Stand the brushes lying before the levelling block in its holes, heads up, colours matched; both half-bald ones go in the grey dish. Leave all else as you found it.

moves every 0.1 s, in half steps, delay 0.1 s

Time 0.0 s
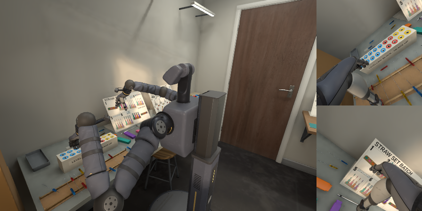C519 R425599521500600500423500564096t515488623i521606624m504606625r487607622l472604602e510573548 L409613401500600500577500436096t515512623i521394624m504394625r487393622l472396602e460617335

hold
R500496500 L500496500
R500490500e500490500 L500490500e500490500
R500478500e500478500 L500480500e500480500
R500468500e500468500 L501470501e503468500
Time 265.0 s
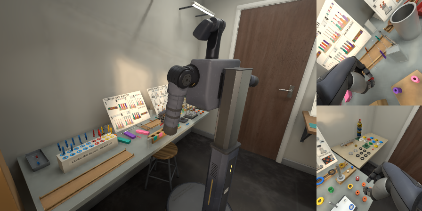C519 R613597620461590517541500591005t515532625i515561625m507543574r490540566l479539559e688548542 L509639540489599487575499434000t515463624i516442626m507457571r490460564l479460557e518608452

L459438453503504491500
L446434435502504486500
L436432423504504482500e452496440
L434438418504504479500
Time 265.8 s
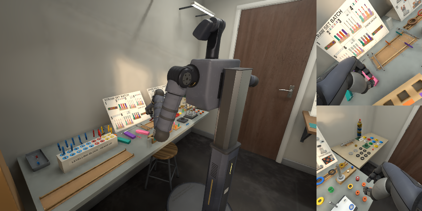C519 R613597620461590517541500591005t515532625i515561625m507543574r490540566l479539559e688548542 L486613509513599495571487430000t515463624i516442626m507457571r490460564l479460557e503605427

L434456416509496481500
L433458417511494480500
L433462417512492481500
L430464417515492481500e484468427
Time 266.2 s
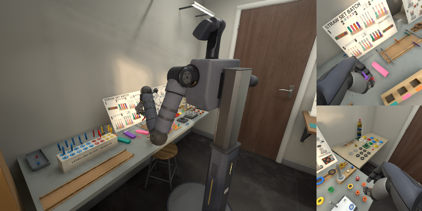C519 R613597620461590517541500591005t515532625i515561625m507543574r490540566l479539559e688548542 L472604492527596504571483432000t515463624i516442626m507457571r490460564l479460557e500602414

L430464417518490481500e487468430
L427466417518488481500e500480453
L426470416521486481500e504480457
L421472417524486481500e502476455
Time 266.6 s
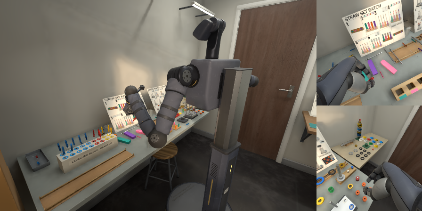C519 R613597620461590517541500591005t515532625i515561625m507543574r490540566l479539559e688548542 L457597475539590520574482435000t515463624i516442626m507457571r490460564l479460557e499596401

L420472419528484482500e499484472
L419474420529482484500
L416480423532480484500
L415484427535478483500
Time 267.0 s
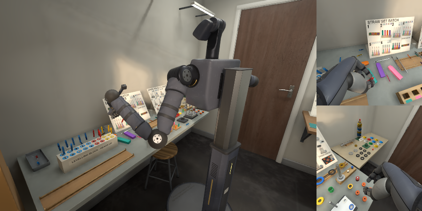C519 R613597620461590518541500591005t515532625i515561625m507543574r490540566l479539559e688548542 L439591458546577544580486442000t515463624i516442626m507457571r490460564l479460557e498594398

L413490434539476485500
L412494442541476486500
L412500450543476486500
L411506460545476487500
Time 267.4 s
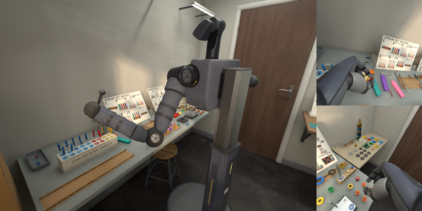C519 R613597620461590518541500591005t515532625i515561625m507543574r490540566l479539559e688548542 L420588446543554572588493453000t515463624i516442626m507457571r490460564l479460557e493593402

L417514474544478492500
L425518487539480493500
L445522497528484494500
L466522504517490497500
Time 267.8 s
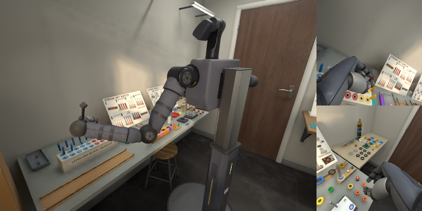C519 R613597620461590517541500591005t515532625i515561625m507543574r490540566l479539559e688548542 L404591443535528590593499464000t515463624i516442626m507457571r490460564l479460557e486593408

L485514505
hold
hold
L500502500
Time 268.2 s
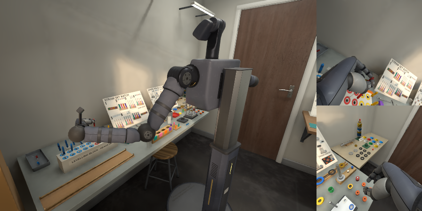C519 R613597620461590518541500591005t515532625i515561625m507543574r490540566l479539559e688548542 L402592444533525591594500466000t515463624i516442626m507457571r490460564l479460557e485593410

hold
hold
L500514500504500498500
L500530500507500498500
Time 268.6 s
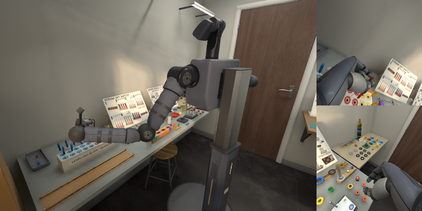C519 R613597620461590518541500591005t515532625i515561625m507543574r490540566l479539559e688548542 L402595444533523591594500466000t515463624i516442626m507457571r490460564l479460557e485593410

L500530500
L500520500
L500514500
L500512500
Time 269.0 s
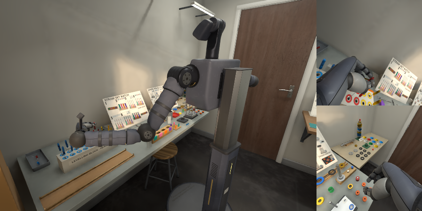C519 R613597620461590518541500591005t515532625i515561625m507543574r490540566l479539559e688548542 L402599444533522592594500466000t515463624i516442626m507457571r490460564l479460557e485593411

L500510500
L500510500
L500520500
L500530500
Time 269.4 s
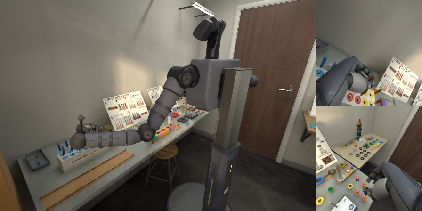C519 R613597620461590518541500591005t515532625i515561625m507543574r490540566l479539559e688548542 L402602444533522592594500466000t515463624i516442626m507457571r490460564l479460557e485593411

L500540500
L500544500
L500542500
L500536500
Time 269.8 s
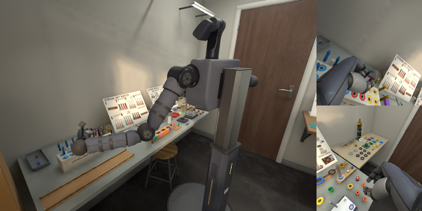C519 R613597620461590518541500591005t515532625i515561625m507543574r490540566l479539559e688548542 L402610444533522592594500466000t515463624i516442626m507457571r490460564l479460557e484593412

L500526500
L501516499
L501508499
hold
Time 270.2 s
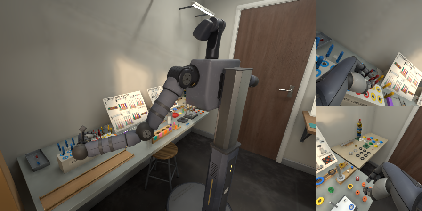C519 R613597620461590518541500591005t515532625i515561625m507543574r490540566l479539559e688548542 L402614444533522592594500466000t515463624i516442626m507457571r490460564l479460557e483593412

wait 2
Lt500499500i500501500
Lt500501500i500501500
Lt500502500i500498500
Lt500503500i500497500
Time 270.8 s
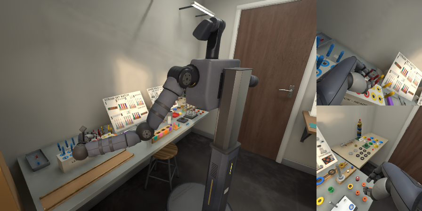C519 R613597620461590518541500591005t515532625i515561625m507543574r490540566l479539559e688548542 L402615444533522592594500466000t515464624i516442626m507457571r490460564l479460557e483593412

Lt500503500i499496500
Lm500500501r500500501l500500501
Lt500502500m500500502r500500502
Ll500500502
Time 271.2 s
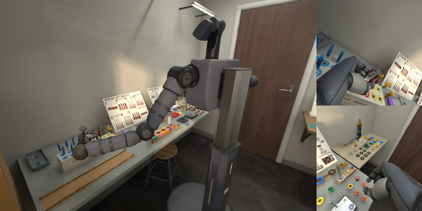C519 R613597620461590518541500591005t515532625i515561625m507543574r490540566l479539559e688548542 L402615444533522592594500466004t515467624i515438626m507457572r490460564l479460558e483593412

hold
Lm500500501l500501501
L499490499497500500500
L498472496492500503500
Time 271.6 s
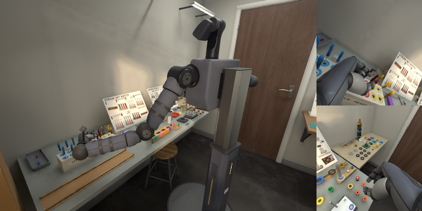C519 R613597620461590518541500591005t515532625i515561625m507543574r490540566l479539559e688548542 L402614443533523592594500466005t515468624i515438626m507457574r490460565l479461559e483593412

L500458500480502509500
L505452515469502515500
L507454534460504520500
L507462548453504524500
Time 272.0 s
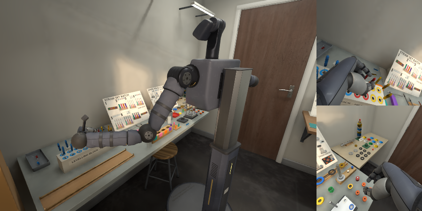C519 R613597620461590518541500591005t515532625i515561625m507543574r490540566l479539559e688548542 L403605446531545584593502464005t515468624i515438626m507457574r490460565l479461559e487594410

L504474556450506524500
L502484562450506524500
L498490567451506523500
L496496571451506523500e482490505
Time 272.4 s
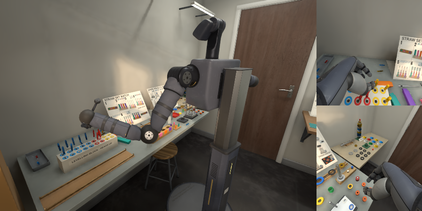C519 R613597620461590518541500591005t515532625i515561625m507543574r490540566l479539559e688548542 L403603458523577559591504459005t515468624i515438626m507457574r490460565l479461559e487593407

L494504574451506523500e475488512
L491512577452506521500
L488518580455506521500
L485526582458506521500
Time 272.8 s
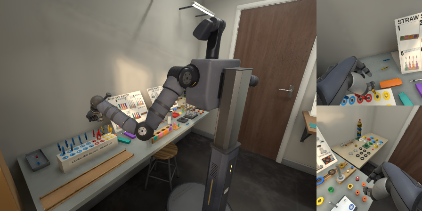C519 R613597620461590518541500591005t515532625i515561625m507543574r490540566l479539559e688548542 L401606474512596527589503454005t515468624i515438626m507457574r490460565l479461559e480590411

L482532583460506520500
L480536583462506519500
L477544586468506516500
L477552588473504513500
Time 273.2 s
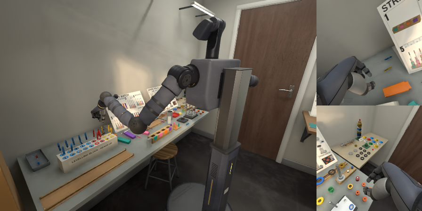C519 R613597620461590518541500591005t515532625i515561625m507543574r490540566l479539559e688548542 L396614490499600499586501449005t515468624i515438626m507457574r490460565l479461559e472587424

L475556584483502509500
L475558576493502504500
L479554557
L487544537500500500500
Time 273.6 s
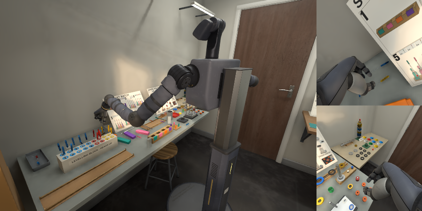C519 R613597620461590518541500591005t515532625i515561625m507543574r490540566l479539559e688548542 L390625506495599491585500448006t515468624i515438626m507457574r490460565l479461559e469586440

L493530519
L499514507
hold
hold
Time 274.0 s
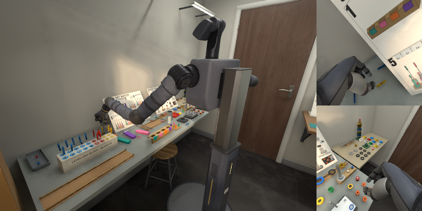C519 R613597620461590518541500591005t515532625i515561625m507543574r490540566l479539559e688548542 L389629509495599491585500448006t515468624i515438626m507457574r490460565l479461559e469586444

L501530499
L501558499501498501500
L501572499
L500566500
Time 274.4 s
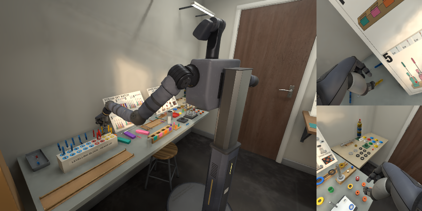C519 R613597620461590518541500591005t515532625i515561625m507543574r490540566l479539559e688548542 L390639508495599491586500449006t515468624i515438626m507457574r490460565l479461559e471588445

L499556499
L500542500
L501526501
L501516499
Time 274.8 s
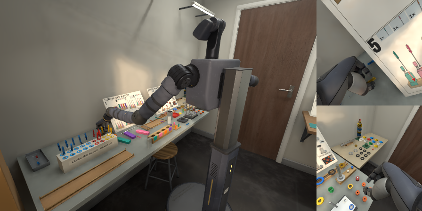C519 R613597620461590518541500591005t515532625i515561625m507543574r490540566l479539559e688548542 L389648509495599491586500449005t515468624i515438626m507457574r490460565l479461559e472588447

L500508497
hold
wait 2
L501506499t501496500i501506500
L501504499
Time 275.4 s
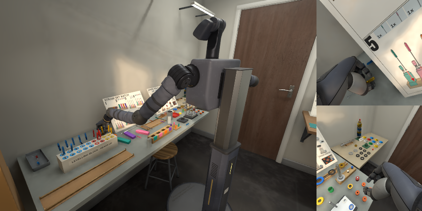C519 R613597620461590518541500591005t515532625i515561625m507543574r490540566l479539559e688548542 L389648509494599492586501449005t515468624i515439626m507457574r490460565l479461559e472588447

hold
Lt500499500
Lt500499500i501505499m500500499
Lm500500498r500500499l500499499
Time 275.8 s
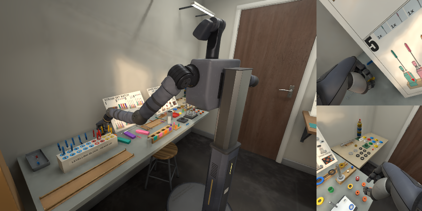C519 R613597620461590518541500591005t515532625i515561625m507543574r490540566l479539559e688548542 L389648509494599492586501449000t515465624i516442626m507457574r490460565l479461559e472588447

Lt500498500
Lt500497499r500500498l500499498
Lm500500499
hold
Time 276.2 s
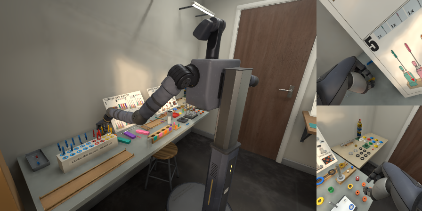C519 R613597620461590518541500591005t515532625i515561625m507543574r490540566l479539559e688548542 L389648509494599492586501449000t515465624i516444626m507457572r491460564l478460558e472588447

L500500497
L500494497
L500484497
L501474499
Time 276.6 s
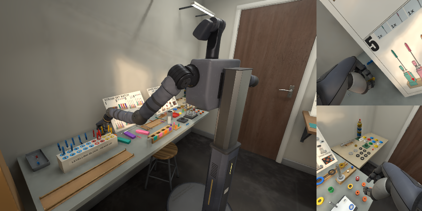C519 R613597620461590517541500591005t515532625i515561625m507543574r490540566l479539559e688548542 L389648508494599491586500449000t515464624i516444626m507457572r491460563l478460557e472588447

L500466500
L500464500
L500476500
L500490500
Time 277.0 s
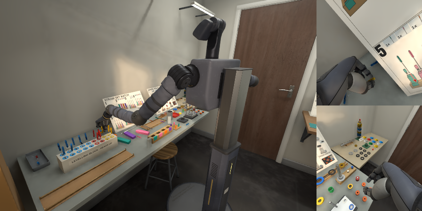C519 R613597620461590518541500591005t515532625i515561625m507543574r490540566l479539559e688548542 L389641508494599492586501449000t515465624i516444626m507457572r491460563l478460557e472588445

L500498500
hold
L500496497499500499500
L500478486494504497500
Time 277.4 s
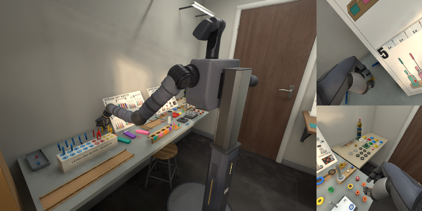C519 R613597620461590518541500591005t515532625i515561625m507543574r490540566l479539559e688548542 L390640508495599491586500449000t515465624i516444626m507457572r491460563l478460557e471588445

L498456470490512496500
L497440445481522491500
L497434425471530487500
L499434417467538485500
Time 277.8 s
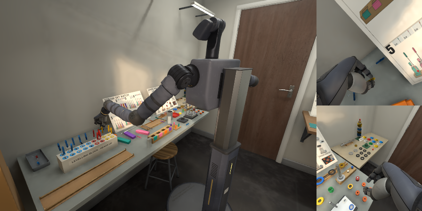C519 R613597620461590517541500591005t515532625i515561625m507543574r490540566l479539559e688548542 L389630499497598481579491440000t515465624i516444626m507457572r491460563l478460557e466583437

L503436418464542485500
L506436421463544487500
L509434423463544487500
L511434428461546488500
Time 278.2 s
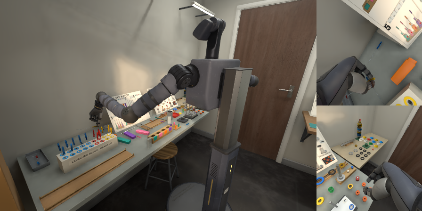C519 R613597620461590518541500591005t515532625i515561625m507543574r490540566l479539559e688548542 L390616481496590457557466425000t515465624i516444626m507457572r491460563l478460557e459574428

L512436429460548490500
L514438433459548491500
L517438436459550494500
L520438441459550494500
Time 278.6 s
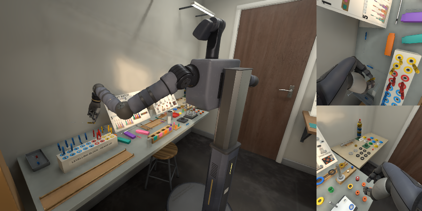C519 R613597620461590518541500591005t515532625i515561625m507543574r490540566l479539559e688548542 L392602466482575436527441424000t515465624i516444626m507457572r491460563l478460557e456565419

L521438443457550496500
L523440447456552497500
L523442450458552498500
L523446456456552500500
